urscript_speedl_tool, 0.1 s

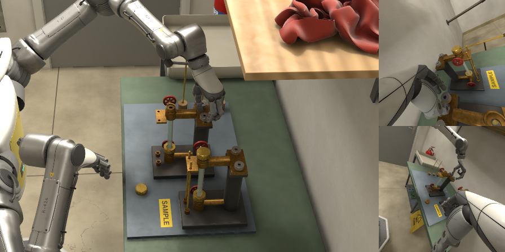R -219 1174 1027, 0 100 0, 70 0 71, 104, tips 9 -10 133, 25 112 135, 7 113 135, -11 113 131. L 110 1209 1351, -1 100 1, -65 -1 76, 33, tips 15 -26 134, 25 -75 135, 7 -75 135, -11 -44 71. Base. Camera 1472, 3 68 73, 100 -5 0

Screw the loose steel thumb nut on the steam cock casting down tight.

speedl(in_tool([0.000, 0.000, 0.000, 0.00, 0.00, 0.00]), a=5) # right
rq_move(0) # right
set_thumb([0.000, 0.000, 0.000]) # right
set_index([0.000, 0.000, 0.000]) # right
set_middle([0.000, 0.000, 0.000]) # right
set_ring([0.000, 0.000, 0.000]) # right
speedl(in_tool([0.010, 0.001, 0.003, 0.01, 0.00, -1.85]), a=5) # left
rq_move(174) # left
set_thumb([0.000, 0.000, 0.000]) # left
set_index([0.000, 0.000, 0.000]) # left
set_middle([0.000, 0.000, 0.000]) # left
set_ring([0.000, 0.000, 0.000]) # left
set_base([0.000, 0.000, 0.00])
